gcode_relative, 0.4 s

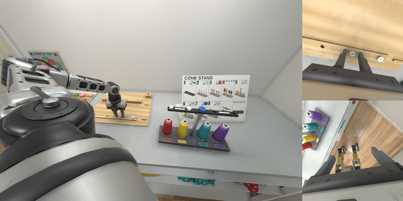R 374 -152 364, 0 0 -100, 0 -100 0, 110. L 240 556 34, 0 0 -100, 69 -72 0, 35. Base. Head 49 38. Camera 96 66 524, 51 60 -62, 76 -65 0

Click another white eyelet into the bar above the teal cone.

T2 G91 G1 X0.0 Y-0.2 Z-0.7 A0.0 B0.0 C0.0 S0.0
